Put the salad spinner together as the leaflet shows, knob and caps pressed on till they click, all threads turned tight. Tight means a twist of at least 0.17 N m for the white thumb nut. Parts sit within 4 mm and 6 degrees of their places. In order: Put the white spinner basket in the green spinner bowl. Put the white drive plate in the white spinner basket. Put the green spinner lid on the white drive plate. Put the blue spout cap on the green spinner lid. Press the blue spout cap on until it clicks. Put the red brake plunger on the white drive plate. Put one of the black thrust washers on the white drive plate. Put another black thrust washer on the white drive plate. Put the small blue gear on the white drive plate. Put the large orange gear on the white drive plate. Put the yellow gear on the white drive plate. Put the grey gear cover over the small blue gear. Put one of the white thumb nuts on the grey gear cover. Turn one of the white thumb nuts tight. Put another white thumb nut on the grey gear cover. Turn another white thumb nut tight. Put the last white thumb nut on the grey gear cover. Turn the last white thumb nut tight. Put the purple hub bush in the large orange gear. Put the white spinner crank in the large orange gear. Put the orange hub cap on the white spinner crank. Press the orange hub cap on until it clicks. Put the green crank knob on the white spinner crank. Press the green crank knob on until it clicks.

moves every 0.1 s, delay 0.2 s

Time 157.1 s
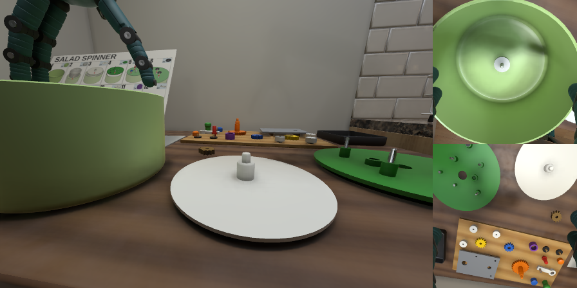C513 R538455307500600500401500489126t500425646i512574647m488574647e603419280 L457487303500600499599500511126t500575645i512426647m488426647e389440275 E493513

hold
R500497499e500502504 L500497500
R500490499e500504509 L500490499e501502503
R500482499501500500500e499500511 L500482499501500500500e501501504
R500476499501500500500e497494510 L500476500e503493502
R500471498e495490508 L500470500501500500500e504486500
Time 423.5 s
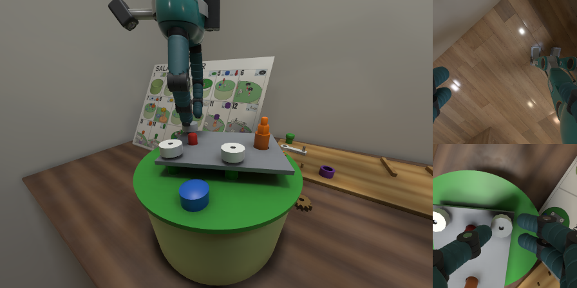C524 R490510306500600500476500597025t500478645i512520646m488521646e564451306 L390478224500600501595500530113t500565646i512436647m488436647e385438151 E482524

R500500500500441500500
R500501500500441500500
R500500501500441500500e500504501
R500500501500441500500
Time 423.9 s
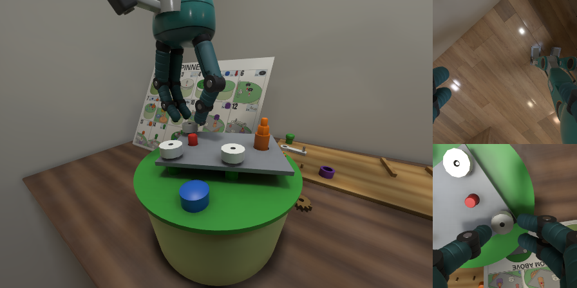C524 R490510306501600500405500532025t500478645i512520646m488521646e564454306 L390478224500600500595500530113t500565646i512436647m488436647e385438151 E482524

R500500501500442501500
R500500500500442501500e500504501
R500500500500441500500
R499500500500441500500
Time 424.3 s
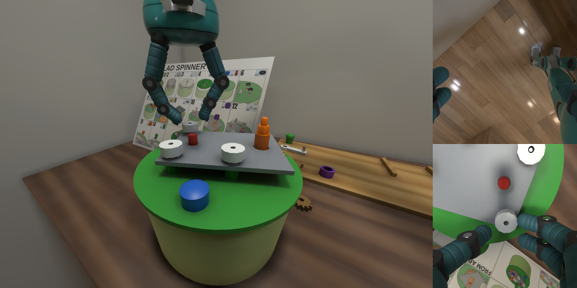C524 R490510307500600500415500447025t500478645i512520646m488521646e564455307 L390478224500600500595500530113t500565646i512436647m488436647e385437151 E482524

R499500501500441500500e499504500
R500500501501441500500
R499500500501442501500
R499501498500442500500
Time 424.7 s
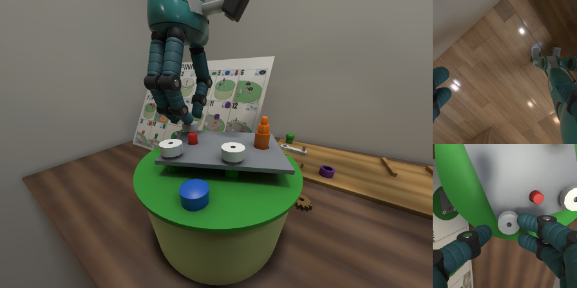C524 R490510307501600500478500402026t500478645i512520646m488521646e564457307 L390478224500600501595500530113t500565646i512436647m488436647e385437151 E482524

R500500497500441500500e499502500
R500500497500441500500
R500500497500445500500
R500501498500466500500
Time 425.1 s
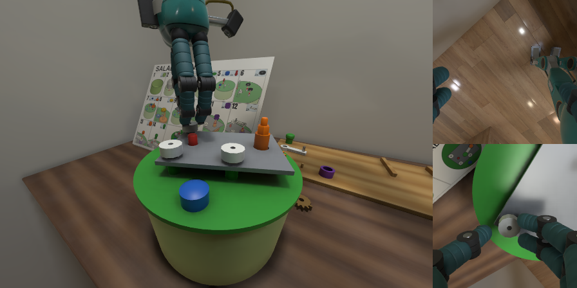C524 R490510306501600500570500429026t500478645i512520646m488521646e563459307 L390478224500600501595500530113t500565646i512436647m488436647e385438151 E482524

hold
hold
R500500500500500500500
hold
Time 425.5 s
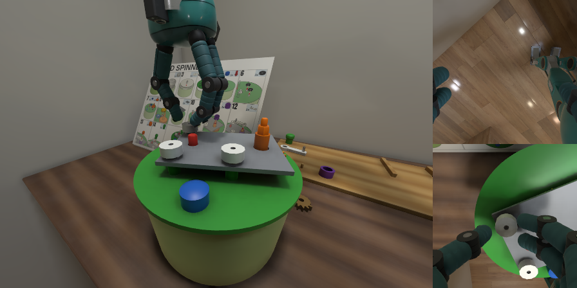C524 R490510305501600500588500453026t500478645i512520646m488521646e563460307 L390478224500600500595500530113t500565646i512436647m488436647e385438151 E482524

R500501500
R501506500
R501511500t500504500i500497500m500497500
R500509500m500496500
Rt500504500i500496500
Rt500499500i500496500m500496500
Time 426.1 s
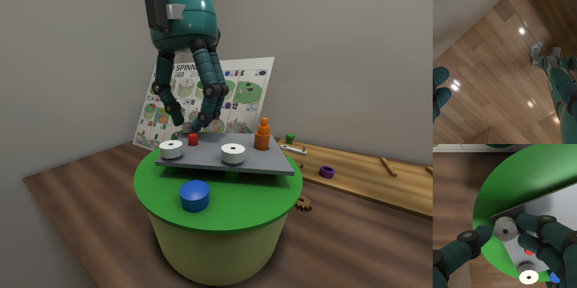C524 R490513305501600500588499453023t500480645i512519646m488520646e563462307 L390478224500600500595500530113t500565646i512436647m488436647e385438151 E482524

Rm500496500
Rt500503499i500499500m500499500
Rt500509498i500496499m500497499
R500500500t500513495i500493497m500493497
R500500500500504500500t500513496i500492497m500492497
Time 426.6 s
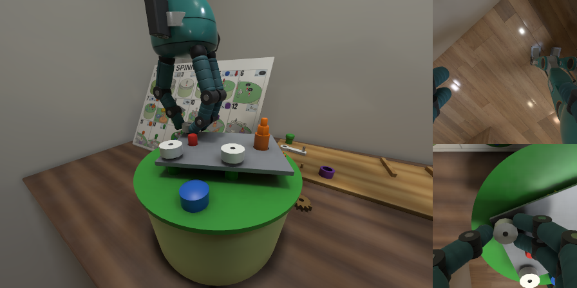C524 R490513305501600500588500453018t500481645i512516646m488516646e563462307 L390478224500600500595500530113t500565646i512436647m488436647e385438151 E482524

R501500500500525500500i500491497m500491497e502496500
R501500500499547500500t500512496
R501500500499556500500
R501500500500558500500
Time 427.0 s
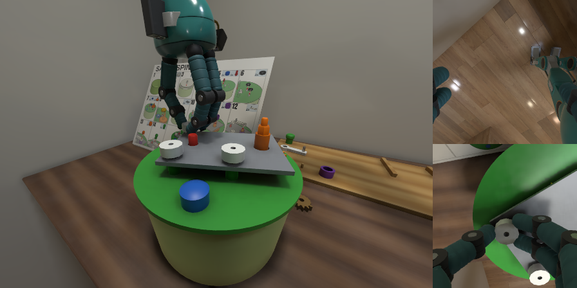C524 R490513306500600500565500424016t500482645i512515646m488515646e564461307 L390478224500600500595500530113t500565646i512436647m488436647e385437151 E482524

R501500500500559500500e501494500
R501500500499559499500
R501500500499559499500
R501500500500559499500
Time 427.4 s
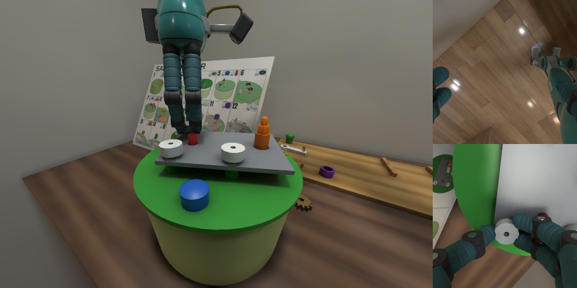C524 R490513306500600500483500402016t500483645i512515646m488516646e564459307 L390478224500600500595500530113t500565646i512436647m488436647e385437151 E482524

R501500500500559500500e501494499
R501500499500559500500
R500500499500559500500
R500500500499559499500
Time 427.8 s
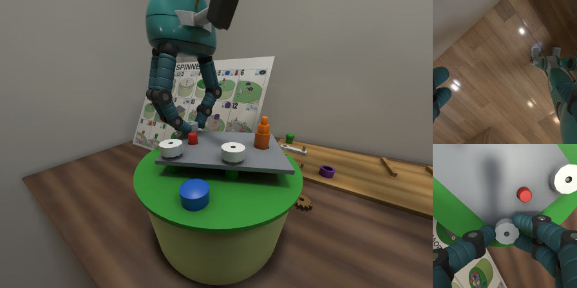C524 R491513305500600500407500462016t500483645i512516646m488516646e565457307 L390478224500600501595500530113t500565646i512436647m488436647e385437151 E482524

R500500500499559500500e500494499
R500500500500558500500
R500500500500558499500
R500500500499559499500
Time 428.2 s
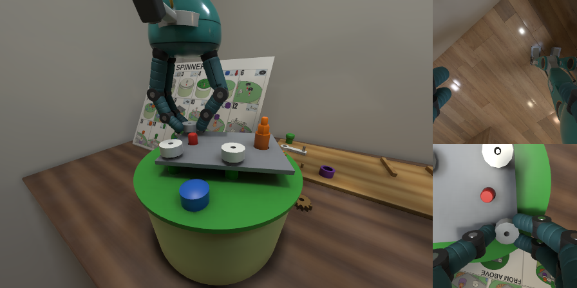C524 R491513305500600500412500548016t500483645i512516646m488516646e565456307 L390478224500600501595500530113t500565646i512436647m488436647e385437151 E482524

R500500500500559500500
R500500500500559500500e500492499
R500500500500559500500
R500500501499559499500
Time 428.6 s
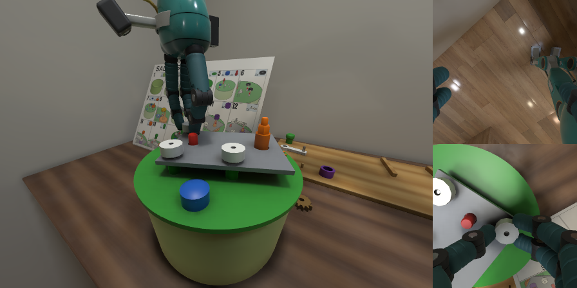C524 R490513305500600500472500596016t500483645i512516646m488516646e565453307 L390478224500600500595500530113t500565646i512436647m488436647e385437151 E482524

R500500501499559499500
R500500501500559500500e499492498
R500500501500559500500
R500500501500554499500t500509497i500493498m500493498
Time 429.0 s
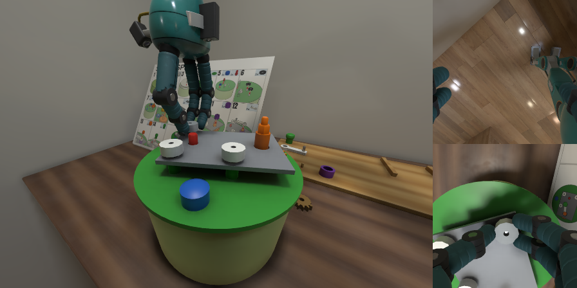C524 R490513305500600500566500575016t500483645i512515646m488515646e564451306 L390478224500600501595500530113t500565646i512436647m488436647e385438151 E482524

R500500500500534499500t500503499i500498499m500498499
R501500500500512500500t500499500i500501500m500501500
Rt500498500i500502500m500502500
Rt500497500i500504500m500503500
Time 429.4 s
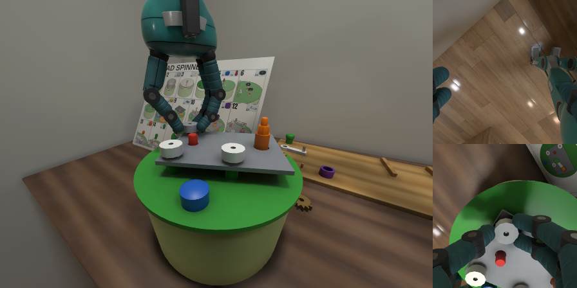C524 R490513305500600500591500542018t500481646i512516646m488516646e564449306 L390478224500600500595500530113t500565646i512436647m488436647e385437151 E482524

Rm500503500
hold
Rm500502500
R499499500i500501500
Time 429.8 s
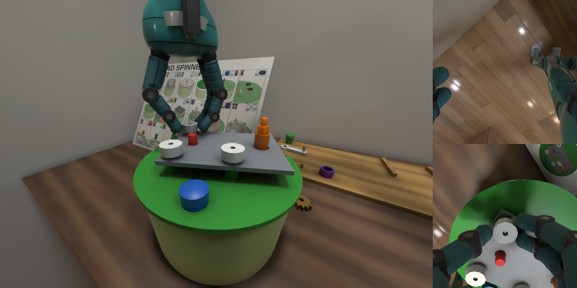C524 R490513305500600500591500542024t500478646i512520646m488519646e564450306 L390478224500600500595500530113t500565646i512436647m488436647e385437151 E482524

R499494500
R500488500500496500500
R500491502500476500500
R499497504500453501500e500503501
R499500503500443501500e500505501
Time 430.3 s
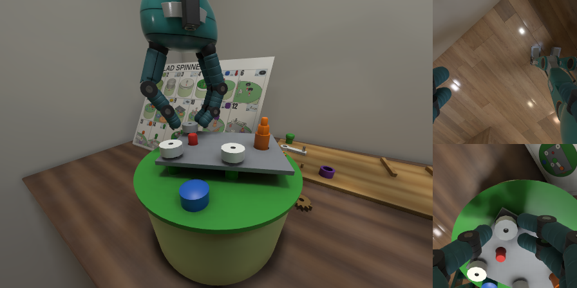C524 R490510305500600500587500549025t500478646i512520646m488520646e564449306 L390478224500600501595500530113t500565646i512436647m488436647e385437151 E482524

R500500501500442500500
R501500499501441500500
R501501499501441501500
R501500500500442501500e501504501
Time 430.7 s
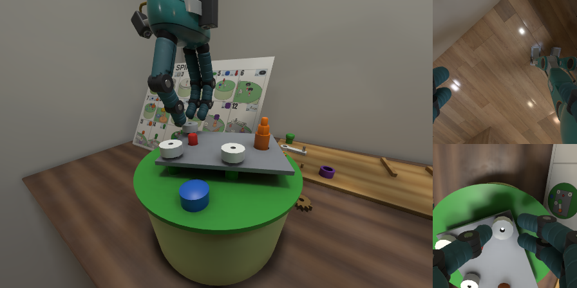C524 R490510306500600500510500600025t500478646i512520646m488520646e564452306 L390478224500600500595500530113t500565646i512436647m488436647e385438151 E482524

R501500501500442500500
R500500501500441500500
R500500500500441500500
R500500501501441501500e500503500
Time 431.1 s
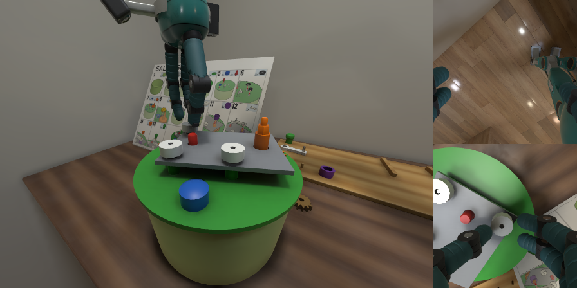C524 R490510306500600500429500570025t500478646i512520646m488520646e564454307 L390478224500600500595500530113t500565646i512436647m488436647e385437151 E482524

R500499501501441501500
R501500501500441500500
R500501500500442500500
R499500501500442501500
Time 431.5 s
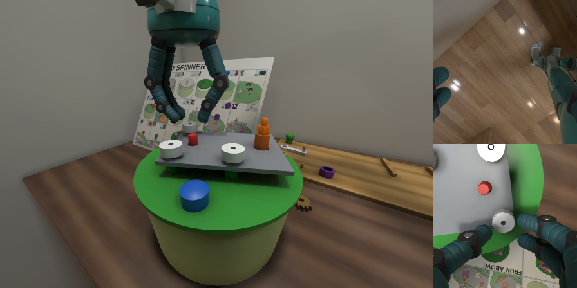C524 R490510307500600500400500499025t500478646i512520646m488520646e564457307 L390478224500600501595500530113t500565646i512436647m488436647e385438151 E482524

R500500501501441500500e499502501
R500500500501441500500
R499499500500441501500
R499500500500441501500e499503500
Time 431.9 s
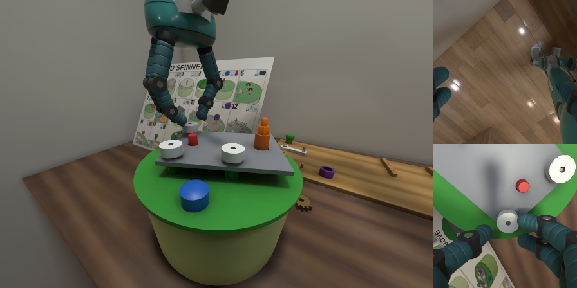C524 R490510307500600500438500422025t500478646i512521646m488520646e564458307 L390478224500600500595500530113t500565646i512436647m488436647e385437151 E482524

R500501500501441500500
R499500499501441500500
R499500497500442500500
R500500497500442501500e500502500
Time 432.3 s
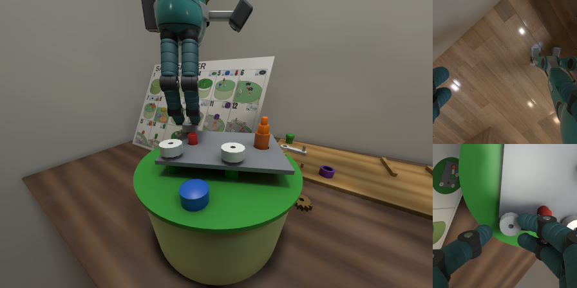C524 R490510307500600500522500403025t500478646i512521646m488520646e563460307 L390478224500600501595500530113t500565646i512436647m488436647e385437151 E482524

R501500497500445501500
R501500498501466500500
R500501499500488500500
hold
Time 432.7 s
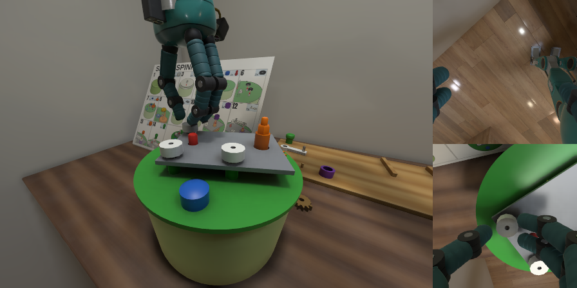C524 R490510305500600500588500452025t500478646i512520646m488520646e563461307 L390478224500600500595500530113t500565646i512436647m488436647e385437151 E482524

hold
R500506500
R500511500t500505499i500496500m500496500
R500509500t500506499
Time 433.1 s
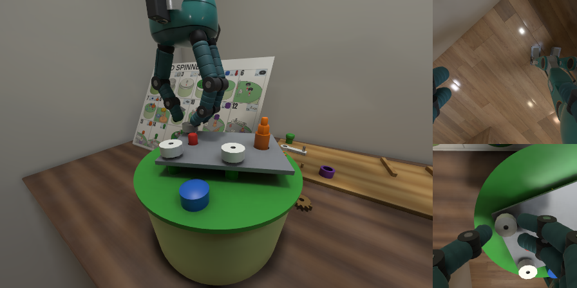C524 R490511305500600500589500453025t500478646i512520646m488520646e564462308 L390478224500600500595500530113t500565646i512436647m488436647e385437151 E482524

Rt500505500i500496500m500495500
Rt500499500i500496500m500495500
Rt500504499i500498499m500497499
Rt500509496i500495498m500494497
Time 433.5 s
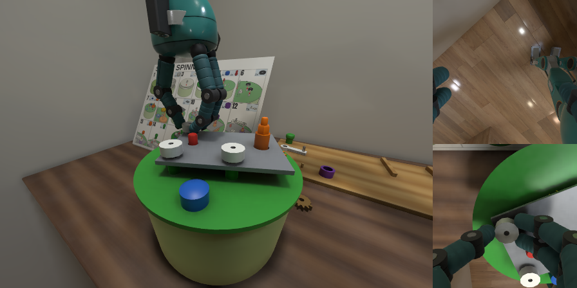C524 R490513305500600499588500453018t500481646i512516646m488517647e564463308 L390478224500600500595500530113t500565646i512436647m488436647e385437151 E482524

R500501500500504500500t500514494i500493497m500492496
R500500500500525500500t500513495m500492497
R501500500500547499500i500493497m500491497
R501500500500557499500i500493498e501494500
R501500500500559500500
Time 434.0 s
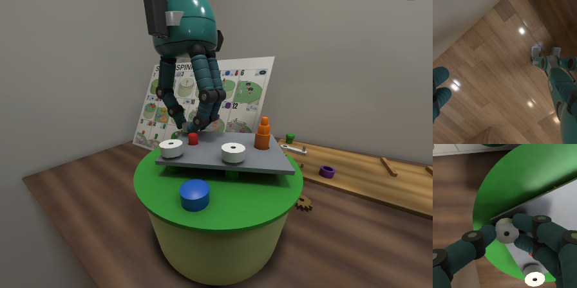C524 R490513306500600500573500432015t500483645i512515646m488516646e564463308 L390478224500600500595500530113t500565646i512436647m488436647e385437151 E482524

R501500500500559500500
R501500500499558499500
R501500500499558499500
R501500499500559500500e501495499
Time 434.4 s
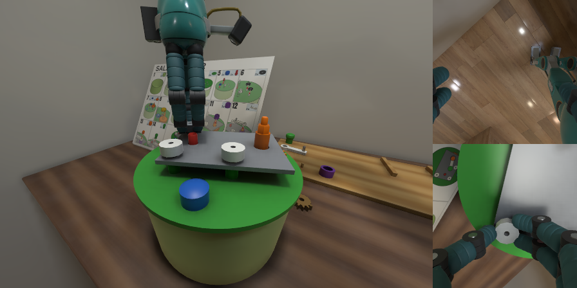C524 R490513306500600500483500402015t500484645i512515646m488516646e564461308 L390478224500600500595500530113t500565646i512436647m488436647e385437151 E482524

R500500499500559500500
R500500499499559500500
R500500499499559500500
R500500499500559499500e500494500
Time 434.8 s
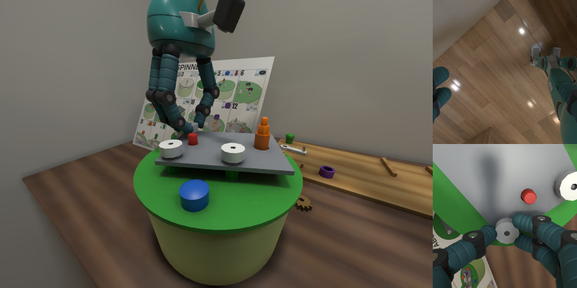C524 R491514305500600500412500452015t500484645i512515646m488516646e565460307 L390478224500600500595500530113t500565646i512436647m488436647e384438151 E482524

R500500499500559499500
R499500500500558500500
R499500500499558500500
R499500500499559500500e500494499
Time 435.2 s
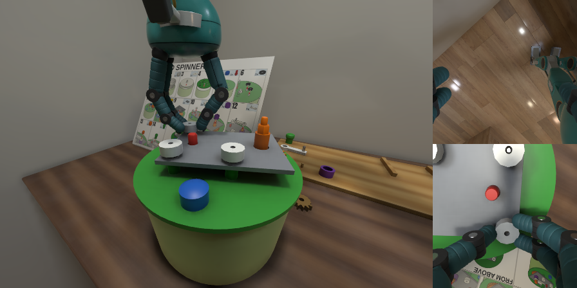C524 R491513305500600500408500538015t500484645i512515646m488516646e565458307 L390478224500600500595500530113t500565646i512436647m488436647e385437151 E482524

R499500500500559500500
R499500500500559499500
R499500501500559500500
R499500501500559500500
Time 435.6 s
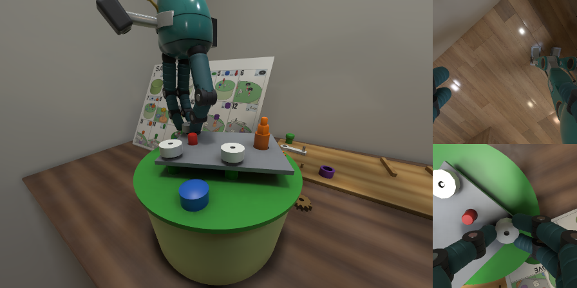C524 R490513305500600500472500596015t500484645i512515646m488516646e564456307 L390478224500600501595500530113t500565646i512436647m488436647e385437151 E482524

R499500501500559500500e500493499
R499500501499559500500
R500500501499559500500
R500500501500555499500t500509497i500495498m500493498
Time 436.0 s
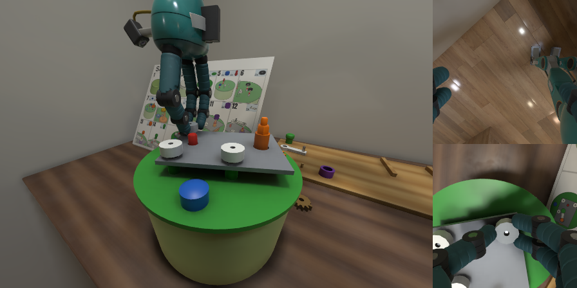C524 R490513305500600500557500582015t500483645i512515646m488516646e564454307 L390478224500600501595500530113t500565646i512436647m488436647e385437151 E482524

R500500501500534499500t500503499i500498499m500498499
Rt500499500i500501500m500501500
Rt500498500i500502500m500502500
R500500500500500500500t500497500i500503500m500503500
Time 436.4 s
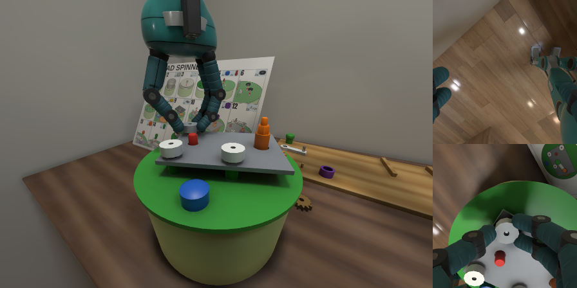C524 R490513305500600500591500542017t500482645i512516646m488517646e564453307 L390478224500600500595500530113t500565646i512436647m488436647e385437151 E482524

hold
R500500500
Rt500499500i500502500
R500499500t500499500m500501500
R500494500i500502500
R500488500500496500500t500499500
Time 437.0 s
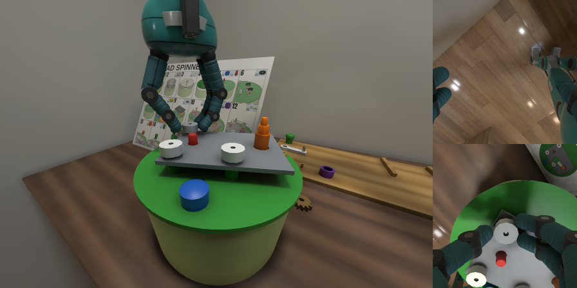C524 R490513305500600500591500542024t500479645i512519646m488520646e564453306 L390478224500600500595500530113t500565646i512436647m488436647e385437151 E482524

R500491502500475500500e500495499
R499497504500453501500e500501500
R499500503500443501500e500505501
R500500501500442500500
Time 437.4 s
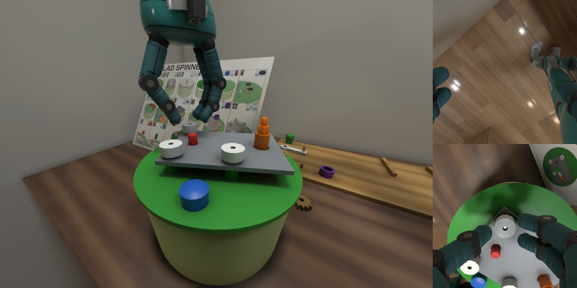C524 R490510306500600500561500579025t500478645i512520646m488521646e564452306 L390478224500600501595500530113t500565646i512436647m488436647e385438151 E482524

R501500500501441500500
R501500499501441501500
R501501500500441500500
R501500500500441500500e500503500
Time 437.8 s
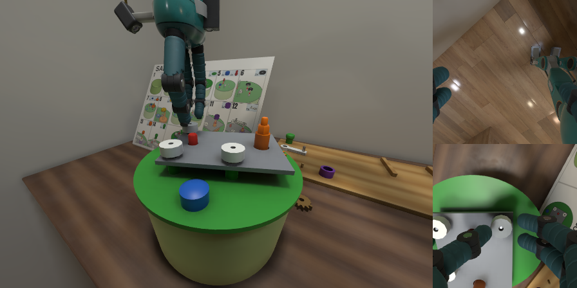C524 R490510306500600500488500599025t500478645i512521646m488521646e564455307 L390478224500600500595500530113t500565646i512436647m488436647e385437151 E482524

R500500501500442500500
R500500501501442501500
R500501500500441501500
R501500501500441500500e500502501
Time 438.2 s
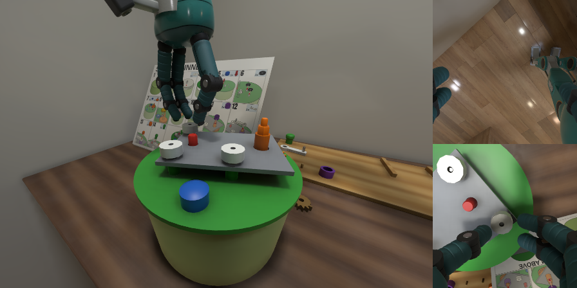C524 R490510306500600500410499543025t500478645i512521646m488521646e564457307 L390478224500600500595500530113t500565646i512436647m488436647e385438151 E482524

R500500501501442500500
R500499501501442500500
R500499500500441500500
R500500500500441500500e499503500
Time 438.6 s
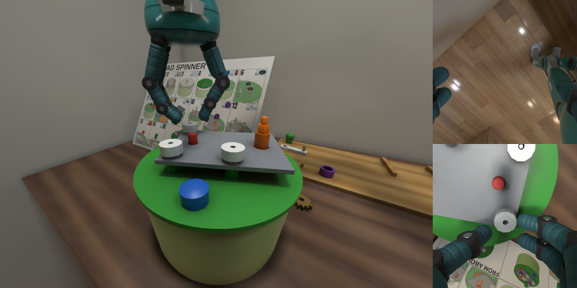C524 R490510307500600500410500457025t500478645i512521646m488521646e564459307 L390478224500600501595500530113t500565646i512436647m488436647e385437151 E482524

R499501501500441501500
R499500501501441501500
R499500500501441500500e499502500
R499500499501442500500
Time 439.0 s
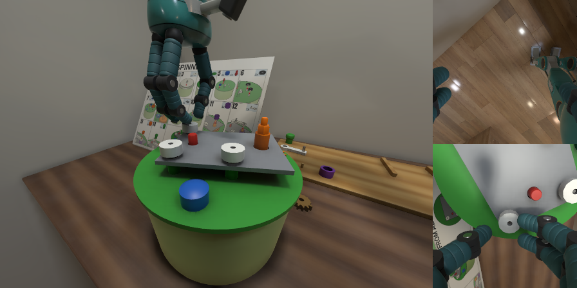C524 R490510307500600500478500402025t500478645i512521646m488521646e564461307 L390478224500600500595500530113t500565646i512436647m488436647e385437151 E482524

R499500498500442500500
R500501497500441500500
R500500498500441501500e500501500
R501500497500446500500
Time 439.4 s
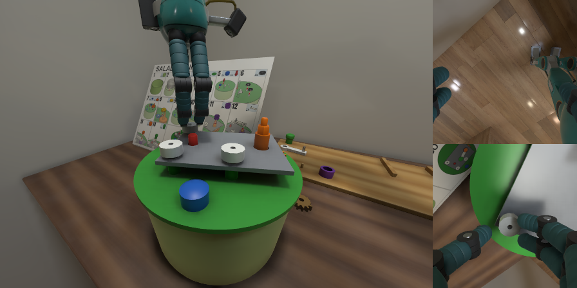C524 R490510306500600500553500415025t500478645i512521646m488521646e563463308 L390478224500600500595500530113t500565646i512436647m488436647e385437151 E482524

R501500498501466500500
hold
hold
hold
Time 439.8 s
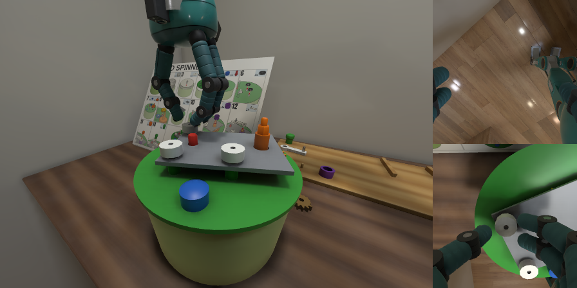C524 R490510306500600500588500453025t500478645i512521646m488521646e563463308 L390478224500600500595500530113t500565646i512436647m488436647e385438151 E482524

R500506500
R500512500t500504500i500497500m500497500
R500510500m500496500
Rt500504500i500496500
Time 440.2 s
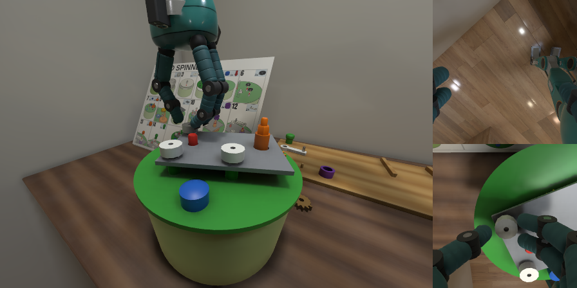C524 R490513306500600500588500453022t500480645i512519646m488519646e563464308 L390478224500600500595500530113t500565646i512436647m488436647e385438151 E482524

Rt500504500i500496500m500496500
Rt500501500m500501500
Rt500501500i500501501m500499500
Rt500505498i500498499m500496499
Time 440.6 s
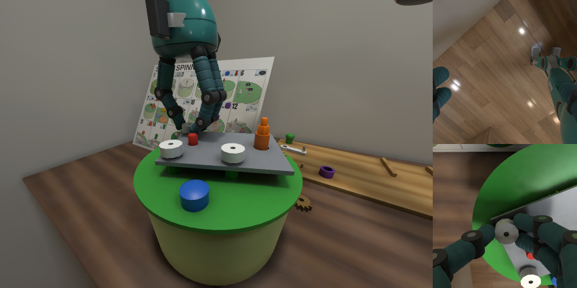C524 R490514306500600500588500453018t500482646i512516646m488518647e563465308 L390478224500600500595500530113t500565646i512436647m488436647e385438151 E482524

Rt500507497i500496498m500494498
R500500500500504500500t500505498i500497499m500496499
R500500500499524500500t500506498m500495498
R501500500499546500500t500507497i500497499m500494498
R501500500500557500500t500508497i500496499
R501500500500559499500m500494498e501495500
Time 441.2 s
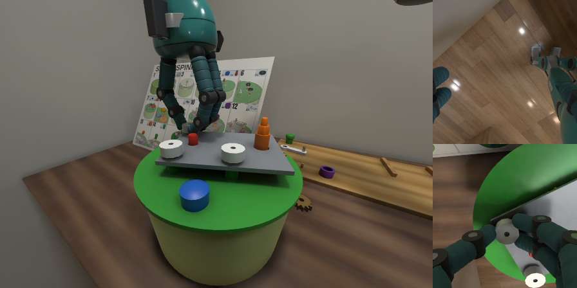C524 R490514306500600500573500432016t500483645i512515646m488517646e564465308 L390478224500600500595500530113t500565646i512436647m488436647e385438151 E482524

R501499500499559499500t500509497i500495498m500493498
R500499500499558500500t500511496i500494498m500492497
R500500500500558500500i500493498
R500500499500559500500t500512496m500490497e501495500
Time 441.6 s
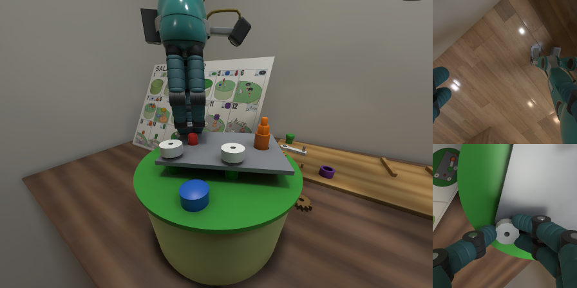C524 R491514306500600500483500402014t500484645i512515646m488516646e564464308 L390478224500600500595500530113t500565646i512436647m488436647e385437151 E482524

R500499499500559499500i500492498
R500500500499559499500
R500500500499559500500
R500500500500559500500
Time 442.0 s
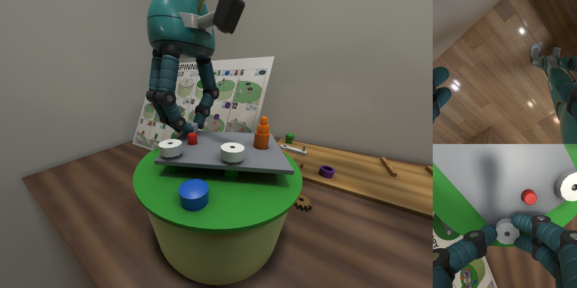C524 R491513306500600500418500442014t500484645i512515646m488516646e564462308 L390478224500600500595500530113t500565646i512436647m488436647e385437151 E482524

R499500500500559500500
R499500500500559500500e500494499
R499500500499559499500
R499500501499559499500
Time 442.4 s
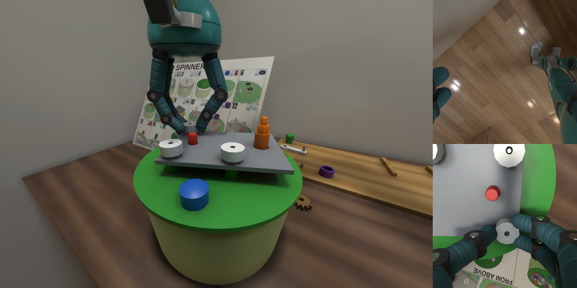C524 R491514305500600500404500528014t500484645i512515646m488515646e565461307 L390478224500600501595500530113t500565646i512436647m488436647e385437151 E482524

R499500501500559500500
R500500501500559500500
R500500501500559500500e500494500
R499500501500559499500
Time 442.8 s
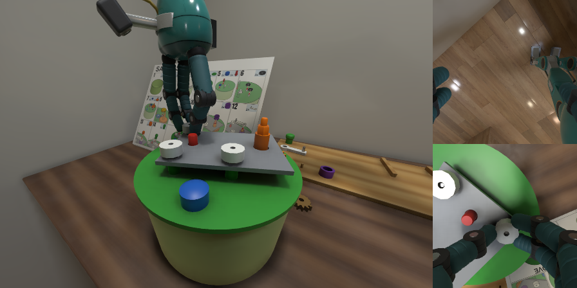C524 R490514305500600500472500596014t500484645i512514646m488515646e564460307 L390478224500600500595500530113t500565646i512436647m488436647e385438151 E482524

R500500501500559499500
R500500501499559500500
R500500501499559500500e501494499
R500500501500554499500t500509496i500495498m500494498
